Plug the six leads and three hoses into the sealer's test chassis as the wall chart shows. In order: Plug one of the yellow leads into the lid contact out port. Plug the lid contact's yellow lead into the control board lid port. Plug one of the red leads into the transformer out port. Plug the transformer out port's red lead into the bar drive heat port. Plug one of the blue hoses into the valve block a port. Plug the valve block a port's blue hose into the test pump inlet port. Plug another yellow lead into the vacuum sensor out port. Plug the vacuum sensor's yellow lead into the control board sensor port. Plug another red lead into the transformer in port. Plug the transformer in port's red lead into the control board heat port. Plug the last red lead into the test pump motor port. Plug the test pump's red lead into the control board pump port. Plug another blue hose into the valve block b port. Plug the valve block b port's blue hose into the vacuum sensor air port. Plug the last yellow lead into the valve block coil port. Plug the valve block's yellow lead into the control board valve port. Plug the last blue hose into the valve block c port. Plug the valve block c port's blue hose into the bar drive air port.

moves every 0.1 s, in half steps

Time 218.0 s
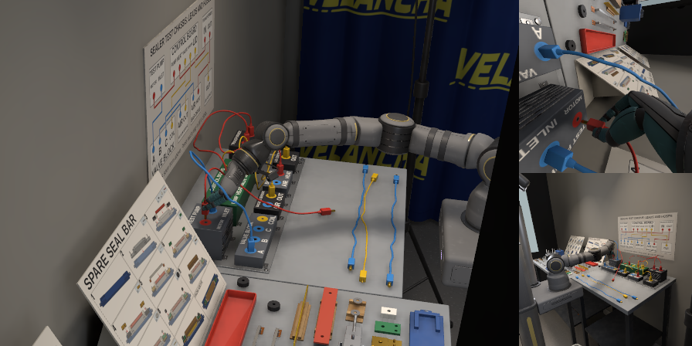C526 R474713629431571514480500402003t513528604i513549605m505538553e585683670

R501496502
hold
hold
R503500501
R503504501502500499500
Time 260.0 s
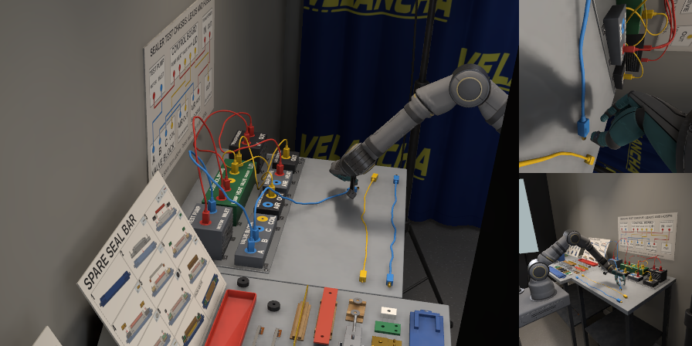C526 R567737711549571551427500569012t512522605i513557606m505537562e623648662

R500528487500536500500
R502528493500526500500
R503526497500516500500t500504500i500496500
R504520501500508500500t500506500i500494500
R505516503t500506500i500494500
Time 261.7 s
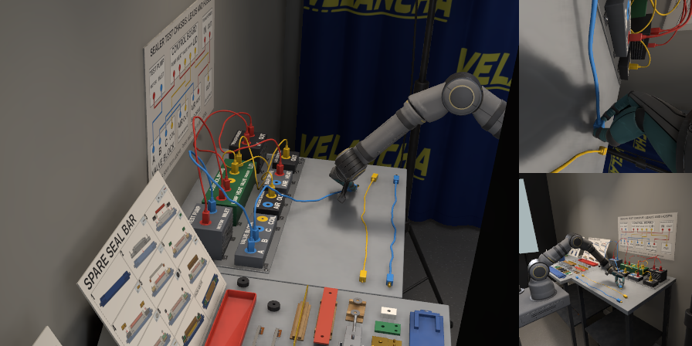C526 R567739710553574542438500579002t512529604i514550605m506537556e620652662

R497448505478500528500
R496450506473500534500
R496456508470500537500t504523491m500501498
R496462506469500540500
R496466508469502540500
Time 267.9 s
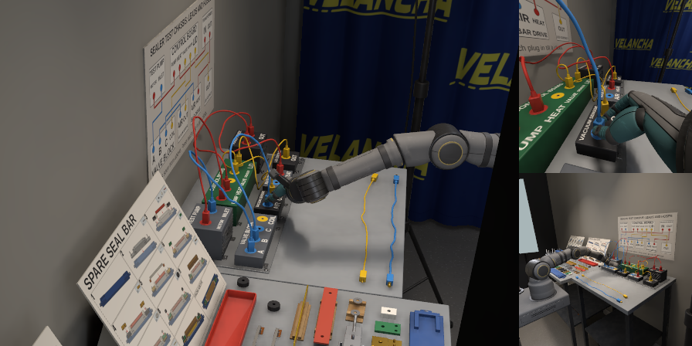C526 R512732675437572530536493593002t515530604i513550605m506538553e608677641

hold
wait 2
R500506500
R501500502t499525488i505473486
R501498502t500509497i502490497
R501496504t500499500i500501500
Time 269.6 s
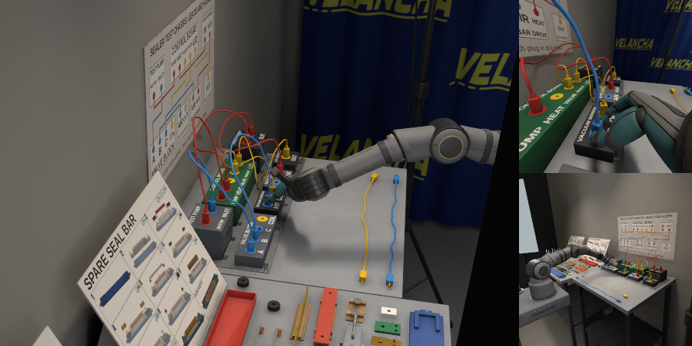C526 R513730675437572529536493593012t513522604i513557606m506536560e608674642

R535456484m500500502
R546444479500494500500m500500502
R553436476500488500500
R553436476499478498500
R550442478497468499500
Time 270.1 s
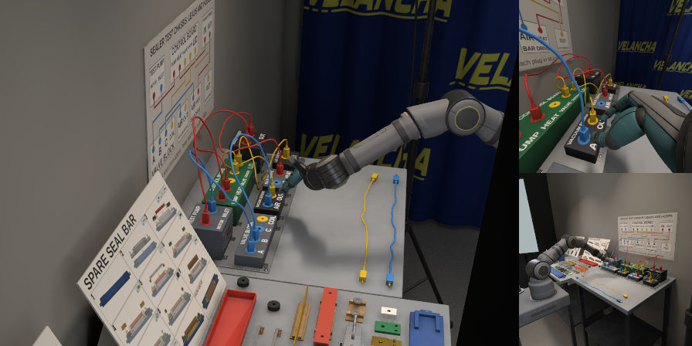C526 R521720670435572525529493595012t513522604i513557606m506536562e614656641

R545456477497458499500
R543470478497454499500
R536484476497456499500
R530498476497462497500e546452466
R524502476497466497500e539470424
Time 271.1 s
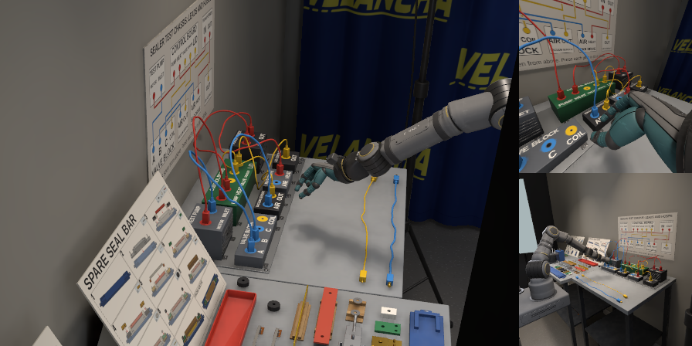C526 R529717657434573484474497597012t513522604i513557606m506536563e631642619

R483486447497448503500e509566405
R480488452497446503500e499552444
R472490459497446503500e485530486
R461494471498446501500e469510527
R449498485498446501500e454502559
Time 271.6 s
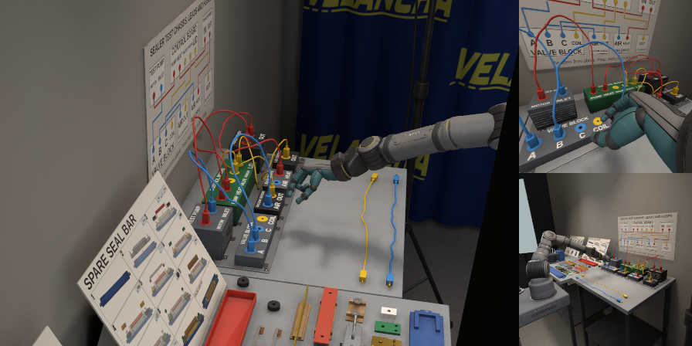C526 R525715648443572462443499582012t513522604i513557606m506536563e630651608

R441498494496446501500
R437498501496446501500
R437500501496448501500
R439506499496452501500
R443518491498460501500
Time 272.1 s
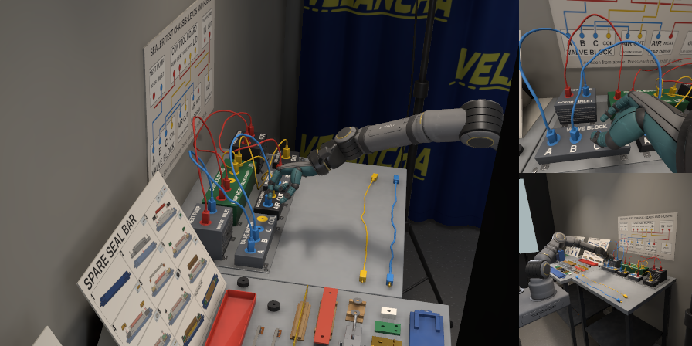C526 R513716646459571443419499558012t513522604i513557606m506536563e619654621

R450530481498470501500
R457540470498480501500
R465546463
R474542464
R483532472
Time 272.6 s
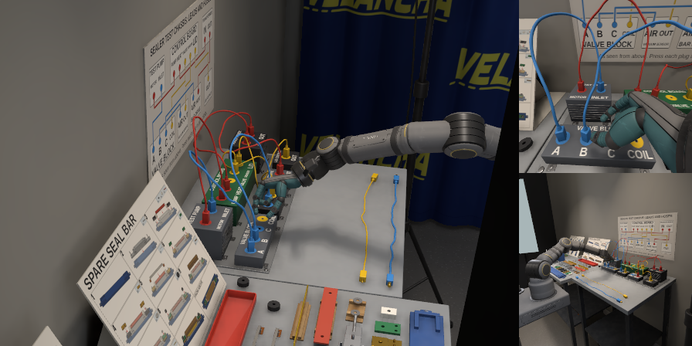C526 R506723640466571439413500549012t513522604i513557606m506536563e613664627

R490520482
R495512491
R496506495
hold
hold
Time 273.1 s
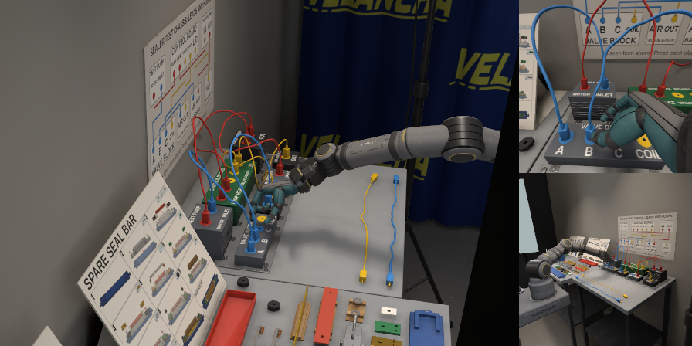C526 R505725638465571438413500549012t513522604i513557606m506536563e612666627

R501500502
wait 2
R500502500
R499506496
R495512491
R493516485
R491520484
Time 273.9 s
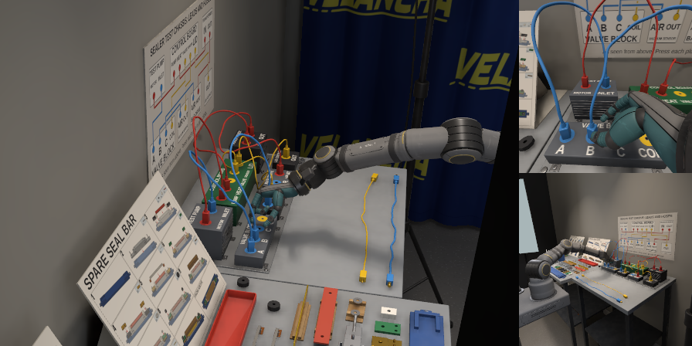C526 R505727637465571439413500549012t513522604i513557606m506536563e612667626

R491520484
R491518486499500498500e496522495
R494514489
R496508493
hold
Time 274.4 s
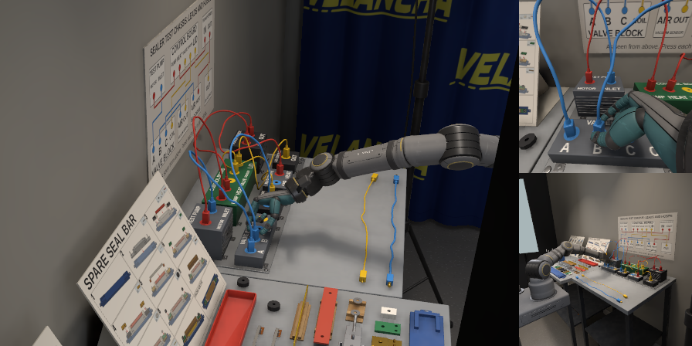C526 R503730634466571438413501549012t513522604i513557606m506536563e611671626

hold
hold
Rt500503500i500495500
Rt500505500i501493500
Ri501493500
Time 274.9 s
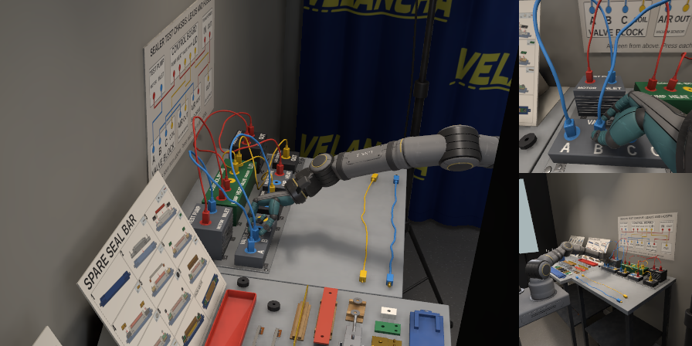C526 R503731634466571438413501549007t513525604i513553606m506536563e611671626

Rt500505500i501494499
Rt500504500i500499499
Rt500503499i501493498
Rt501511496i502485495m500500498
Rt502519493i504477491m500500497
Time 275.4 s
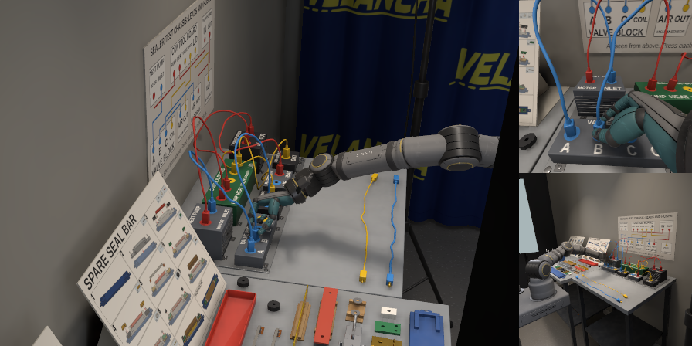C526 R503731634466571438413501549003t513527604i513550606m506536562e611671626

Rt502522491i504476489
Rm500500497
Rm500500497
hold
Rm500500497
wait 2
R502502499t504530485i506469482m500500498
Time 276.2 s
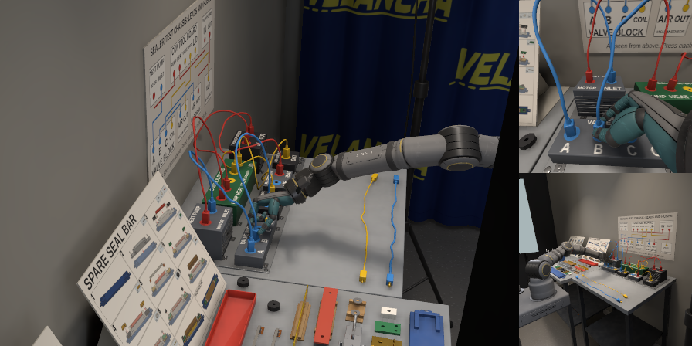C526 R503731634466571438413501549002t513528604i514549606m506536556e611671626

R504506499t504532483i507467480m500500498
R506510498t504533482i507466479
R506512498m500501498
R504514499t504532483
R502516499
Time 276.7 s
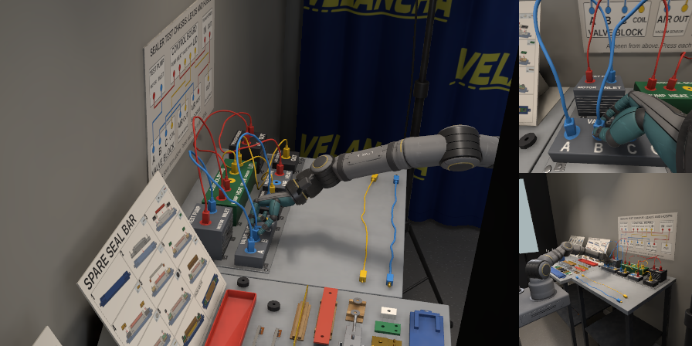C526 R503731634465571438413500549002t513529604i514549606m506537553e611671626

R501516497
R503514497
R505514496
R506514498
hold
R503514497
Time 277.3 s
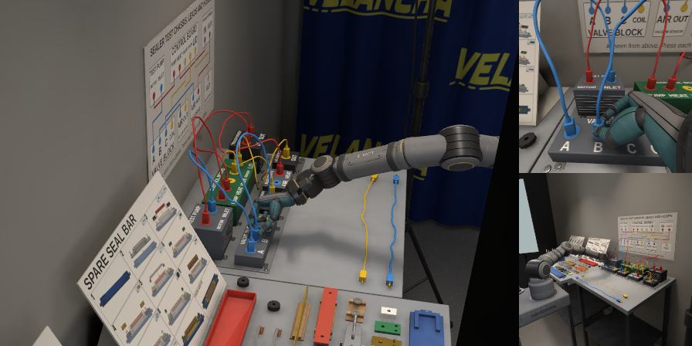C526 R503731634465570438413500549002t514529604i514550606m506537553e611671626

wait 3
R500506500
R498500501t502524489i505472486
R498498501t500509497i501490497
R499496503t500499500i500501500
Ri500501500
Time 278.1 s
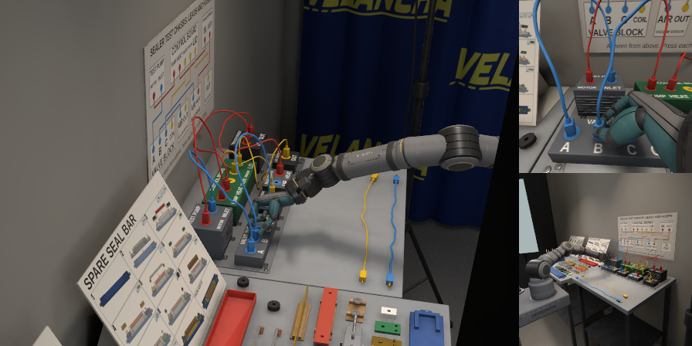C526 R503731634466571438413500549004t513528604i513551606m506537553e611671626

Rt500499500i500502500
Rt501499500i500502500
Rt501495499i500506499m500500501
Rt500494500m500498503
Rt499496500i499503499m500499507
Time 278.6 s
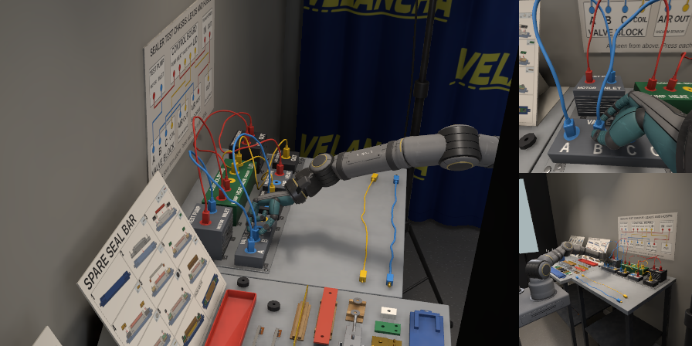C526 R503731634466571438413501549011t514523604i513556605m506537554e611671626

R501498502t499499501m499500507
R502494506m499500505
R506488511m500501503
R514472525m500500502
R524458536501502502500
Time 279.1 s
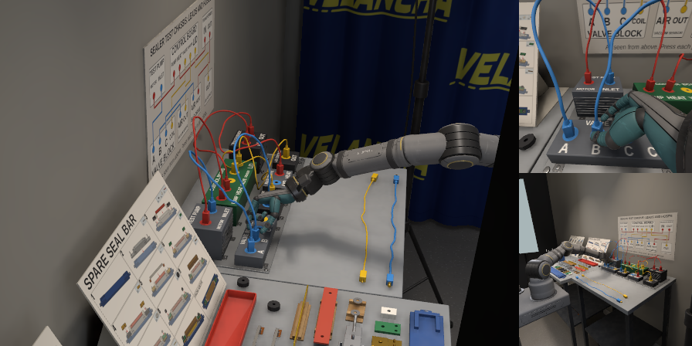C526 R503729635466571438413501549012t513522605i513557605m505536561e611670626

R535442550501506502500m500500501
R546434557501510502500
R555434554500520500500e538430475
R563444545500528500500
R567460531502538499500
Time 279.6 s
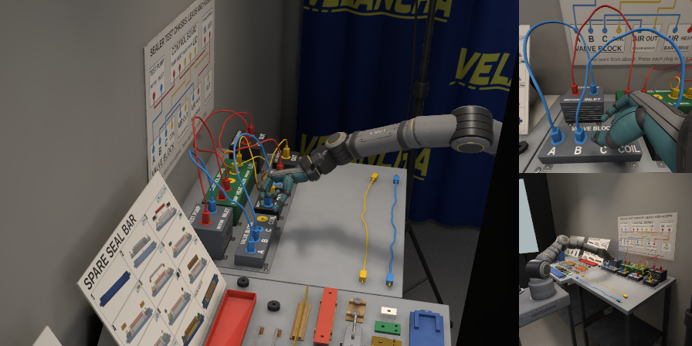C526 R511718644460571442417499556012t513522605i513557605m505536562e617658624

R568476520502544499500
R565490513502548499500
R562496509502550499500
R555500514502552499500
R550500519504552499500
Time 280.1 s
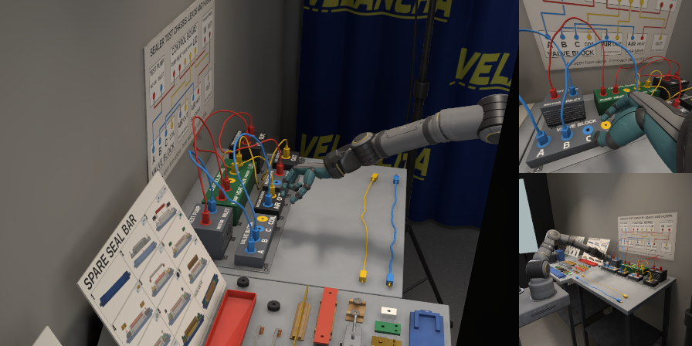C526 R523715648445571457437498578012t513522605i513557605m505536562e627649614

R545504521504546499500
R542504518504536499500
R542508505502518499500
R547512489500498500500
R551514471499478498500
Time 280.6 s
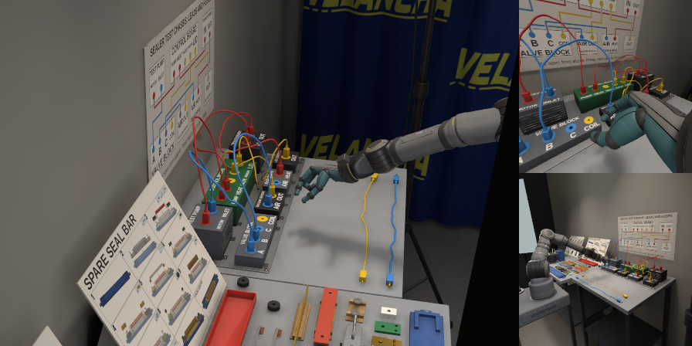C526 R531716650437572470454497589012t513522605i513557605m505536562e633647608

R557516456497462499500
R561516449497454499500
R564518444498448501500
R565518441498446501500e519502481
R563518442498446501500e515502487
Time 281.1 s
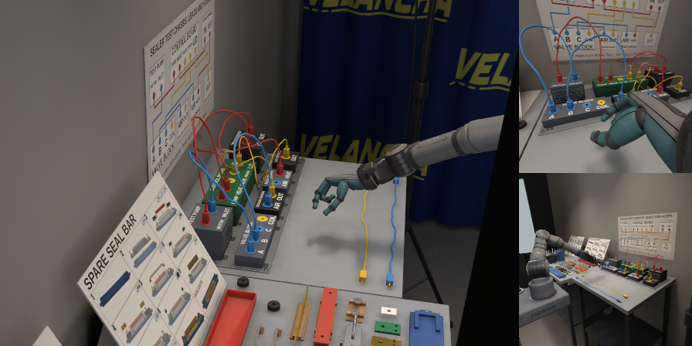C526 R542720640448572453432498573012t513522605i513557605m505536562e638648602

R563518442497448499500e510500492
R561518442497448499500e506498498
R562520440497448499500e502498499
R562524440497448499500e498500501
R559532443497450499500e491508499
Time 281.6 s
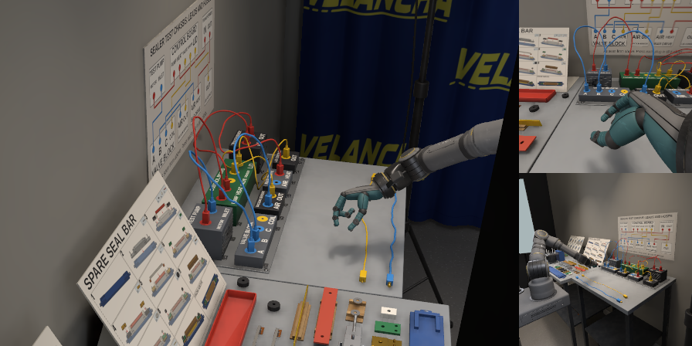C526 R555723628467572438411499546012t513522605i513557605m505536562e640648601

R556542446497454499500e485518499
R548550455497462499500e480526496
R540556462497470499500e479532492
R529546474498480501500
R520534483498486501500
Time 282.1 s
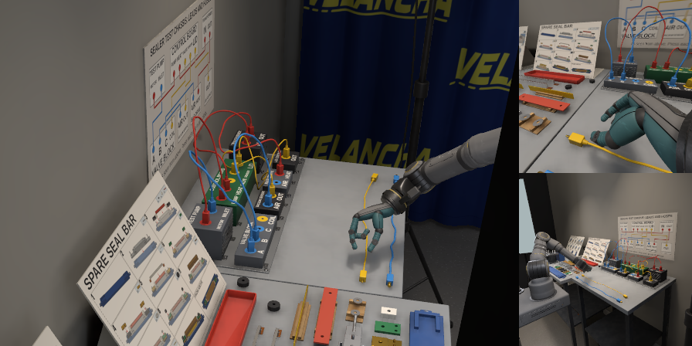C526 R564732619483571432403500524012t513522605i513557605m505536562e637652600

R511522490
hold
hold
hold
hold
R498506494
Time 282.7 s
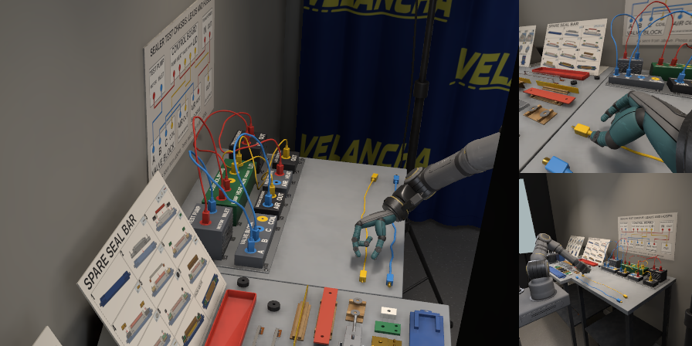C526 R566735617485571431402499520012t513522605i513557605m505536562e636654599

R497512484
R493522471
R492528463501500497500
R492532463e503520484
R494532468e501522485
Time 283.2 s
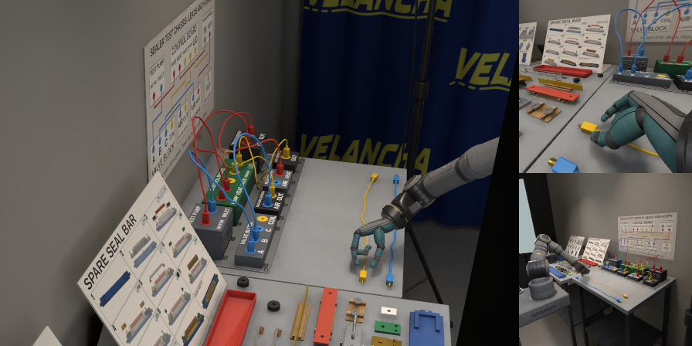C526 R565739612486571431402500520012t513522605i513557605m505536562e636656598

R495524478e500520487
R496518489t499503500i500498500
R498510494t499505500i500496500
Rt500505500
Rt500505500i500496500
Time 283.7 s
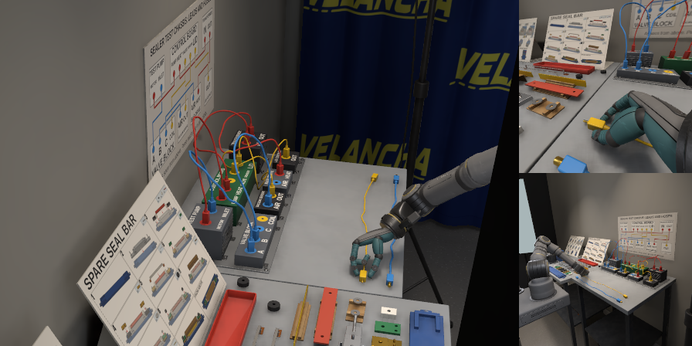C526 R564742609486571431402500520007t513526605i513554605m505536562e636658596

R500502500t500505500i501496500
Rt500505500i501496500
Rt500504499i501496499
Rt500513495i501488496m500500498
Rt501520491i503480492m500500497
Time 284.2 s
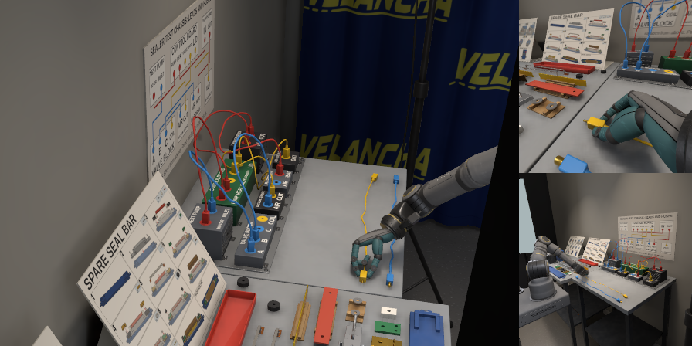C526 R564743609486571431402500520002t514529605i513552605m505537561e636658596

R498500501t502522490i504479491
R499494503502498499500t502522490i504478490m500500497
R499486503504498501500
R497470503509496501500t501518493i504481492m500500497
R495456504513496502500t500511496i501487495
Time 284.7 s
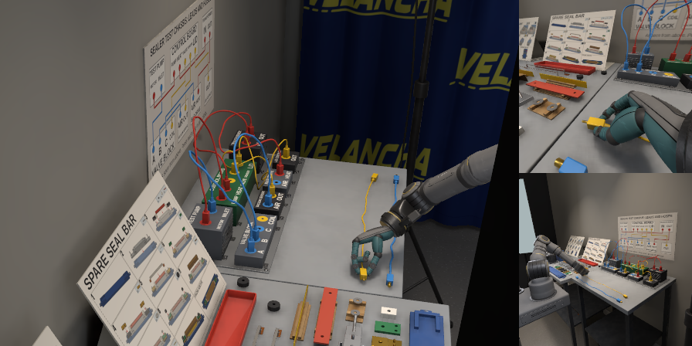C526 R564740609487573433402500519001t513530604i518551605m506537557e637657596

R488444508521494501500t500509497i499489496m500500497e534464500
R478440516528492502500t503509497e534468500
R465442528536490501500t504510497i500490497m500500498e523478501
R452448539541490504500m500501498e511490501
R441458546546488504500e496502501
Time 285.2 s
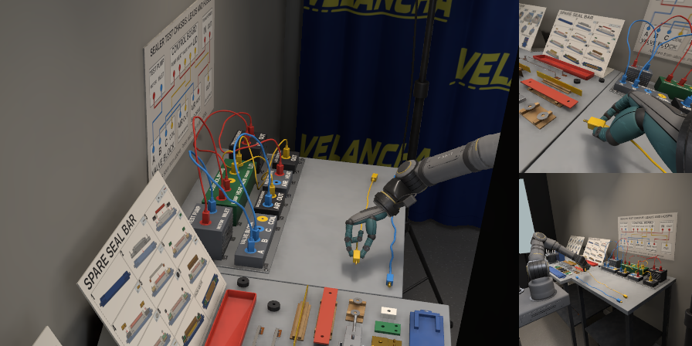C526 R559731613489585448401495513003t514529604i513552605m506537554e642652596

R437464552547488504500e485514501
R434470555549488503500t501511496i502489496
R432472556549488503500
R431474554550488505500t501513495i503486495
R430474556550488505500t501516494i503484494
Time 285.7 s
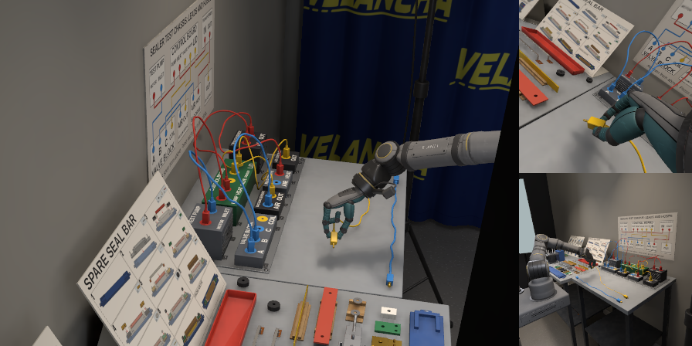C526 R546726624491597477400491502003t514529604i514552605m506538553e638655597

R433474553550486505500t501518493i502482493e467536502
R433474553549488503500t501520493i502480492e465540503
R433476553549488503500t502522491i504478491e464542505
R433476553547488504500e463542510
R434478555548486505500i504478490
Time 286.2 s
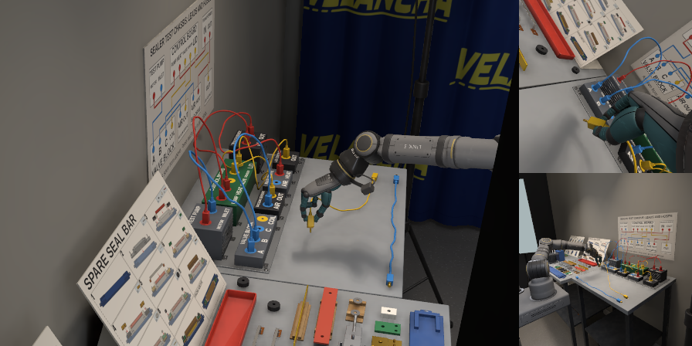C526 R533721635489599508401490491002t514530604i514551605m506538553e631662598

R434478555550486505500
R434478555550486505500
R431480554550486505500
R431484554550486505500
R432488556550486505500
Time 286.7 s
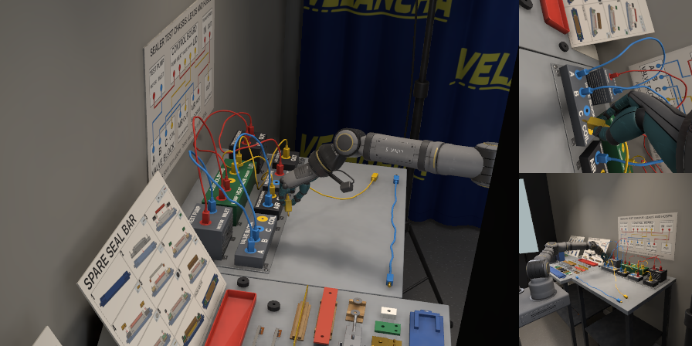C526 R520717646485591538403493479002t514530604i515551605m506538553e624670603

R435494553547488504500
R438502549546488504500
R448516542541490504500
R458530533537490503500
R469542521528492503500
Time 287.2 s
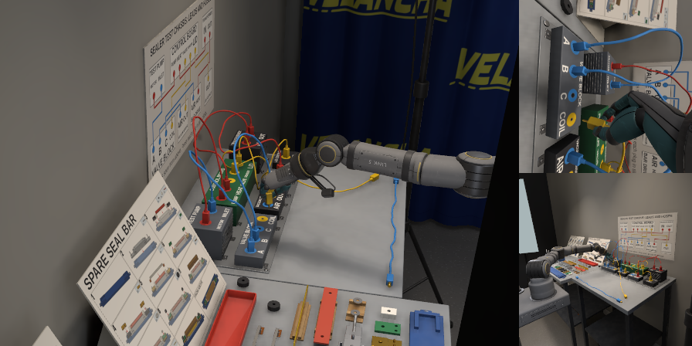C526 R510719655480577560404499471002t514530604i515551605m506538553e617679609

R478546511522492503500t502515495i501484494
R487540504516494503500t502509497i500490496m500500499
R493530504
R497518503t501510497i502491497
R499510503503500501500
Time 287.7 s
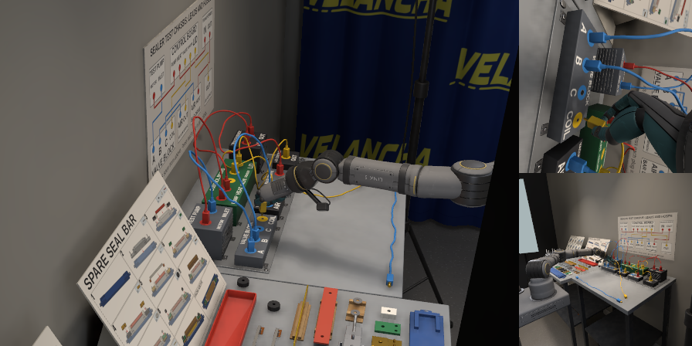C526 R507725656477571566405500468003t515529605i513551605m506538552e616684610

R501504502502500499500
hold
hold
hold
R499502504507500496500
R499506504514500491500
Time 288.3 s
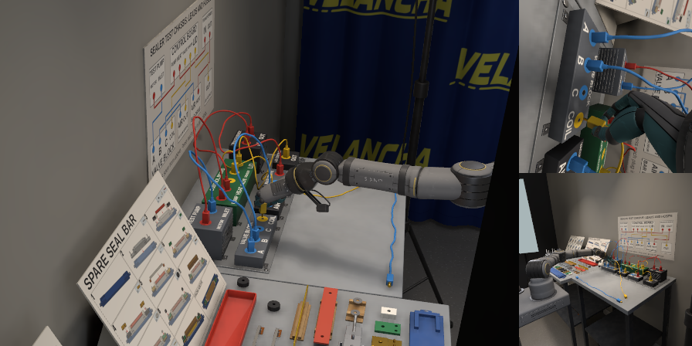C526 R507726656478571567405501468003t515529605i514552605m506538552e616685610

R499508504514500491500
R501510502510500492500
R501508502
R501510502
R501510502t499510497i501490497
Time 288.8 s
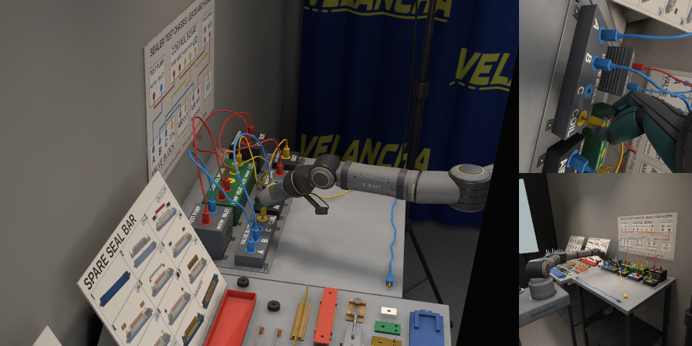C526 R507727657481567572406507468003t515529605i514552605m506538552e615688611

R501508502
R501506502
hold
hold
hold
R501508502t501513496i502487496m500500501
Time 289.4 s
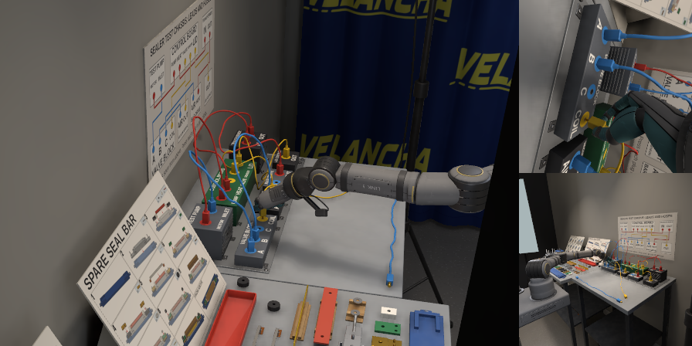C526 R507728657481567572406507468003t514529605i513552605m506538552e615688611

R503514503t502520492i504480492
R505522503t503526488i505474488
R506526504t503528486i503471484
R506524506t506530484i499468481
R504520505t509531483i504467480
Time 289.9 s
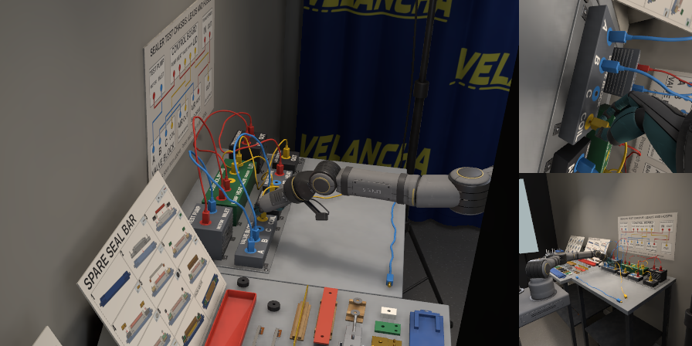C526 R508731656480567572406507468001t509531604i514552605m506538553e616689611

R502518508i506468481
R503514510t510532482
R504510507
R505506503
R503506503
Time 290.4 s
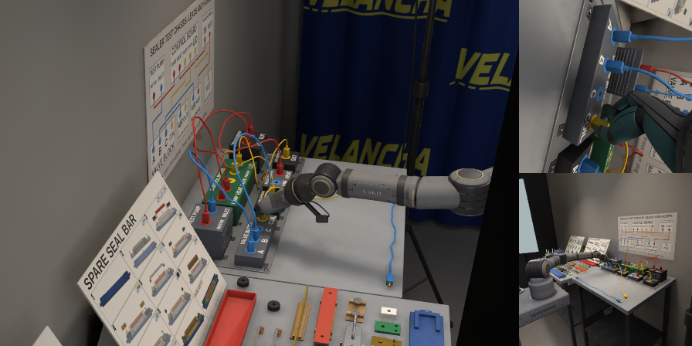C526 R508732656480567572406507468001t513531604i513551605m506538553e616690611

hold
R502506506
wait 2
R499502504
R497500503t505525488i505475488
R497498503t502509497i502491497
R497498503t500499500i500501500
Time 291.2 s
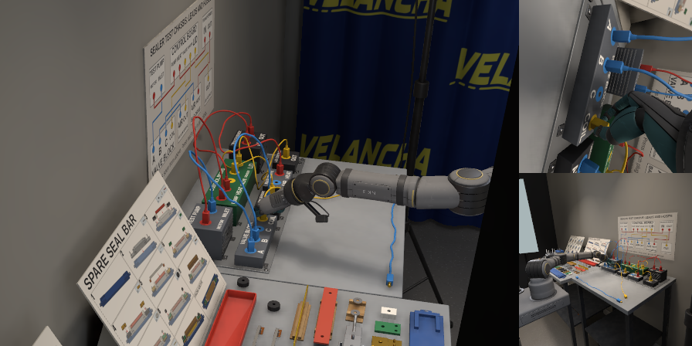C526 R508732656481567572406507468002t513530604i513551605m506538553e616690611

Rt500499500
Rt500499500i499502500
R499498503t500499500i500502500
Rt500495500i500505500m500500501
Rt500493499m500499504
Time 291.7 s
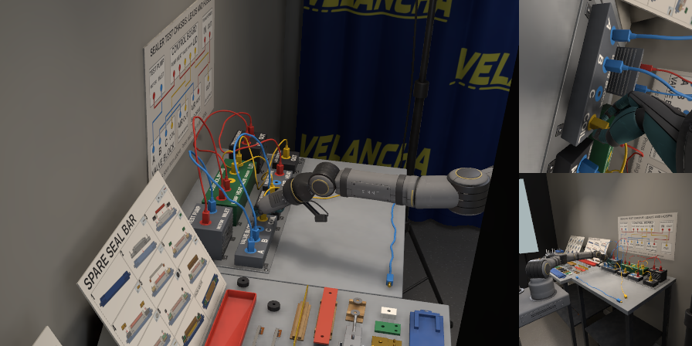C526 R507732657481567572406507468009t513525605i513556605m506538553e615690612

Ri500502500m500498506
Rt500497500i500499500m500499506
R501494497m500500505
R503490491t500501500m500500502
R508478479t500501500m500500502
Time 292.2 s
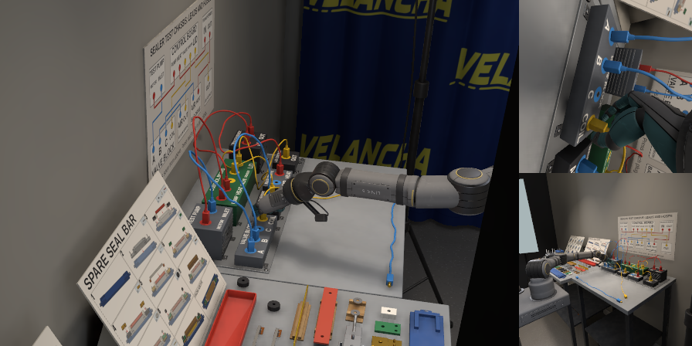C526 R508731656481567572406507468012t513521604i513556605m506536561e615690611

R512466467
R521452455
R534442449m499501501
R555434451e550470433
R578430454e567466422
